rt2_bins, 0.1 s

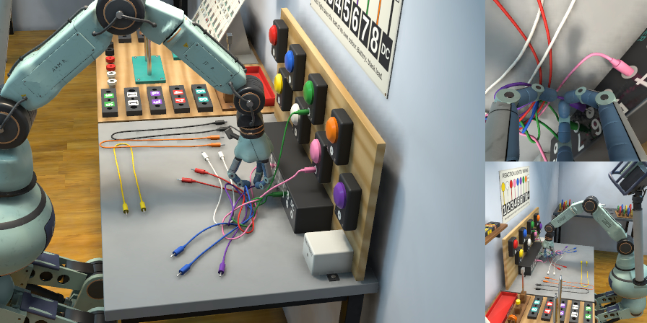R 548 -63 33, 12 0 -99, 99 1 12, 10, tips 0 -23 133, 7 1 136, -9 2 136. Base. Camera 202 -1495 988, 18 84 -52, 98 -19 4

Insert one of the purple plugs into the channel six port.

0 128 127 127 128 128 128 255 128 128 128 128 128 128 128 128 128 128 128 128
